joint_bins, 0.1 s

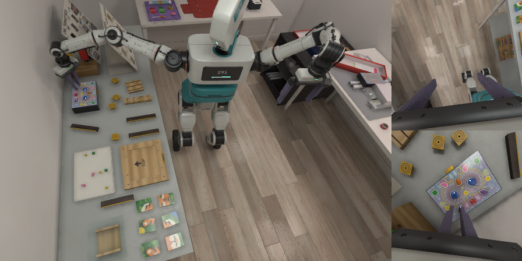R joints 62 118 -106 41 -51 75 -137, -48 -819 83, 0 0 -100, 81 -59 0, 20. L joints -18 140 49 88 139 -106 35, 379 275 425, 0 0 -100, 0 -100 0, 128. Torso joints 308. Base. Camera 925 -304 1121, -50 15 -85, 11 99 10

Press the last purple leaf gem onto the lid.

130 127 126 127 128 127 128 41 128 128 128 128 128 128 128 255 128 128 128 128
